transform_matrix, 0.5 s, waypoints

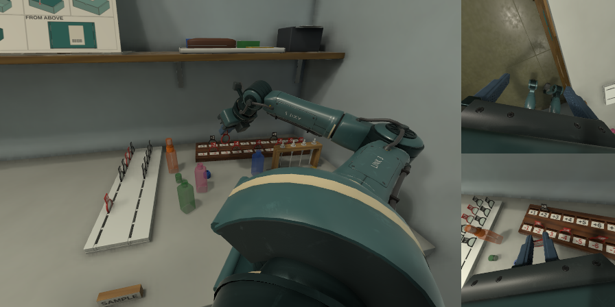R 333 -663 142, 61 -37 -70, -52 -86 -1, 19. L 520 169 247, 0 0 -100, 0 -100 0, 110. Base. Head -67 29. Camera 65 -83 406, 34 -80 -49, -92 -39 0
right matrix: 0.599 -0.517 0.612 0.333 -0.366 -0.856 -0.365 -0.663 0.713 -0.005 -0.701 0.142; gripper: 0.019
left matrix: 1.000 0.001 0.001 0.520 0.001 -1.000 -0.001 0.169 0.001 0.001 -1.000 0.247; gripper: 0.110
base: 0.000 0.000 0.000
head: -1.166 0.509

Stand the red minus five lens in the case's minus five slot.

right matrix: 0.418 -0.802 0.427 0.282 -0.568 -0.597 -0.566 -0.760 0.709 -0.006 -0.705 0.108; gripper: 0.016
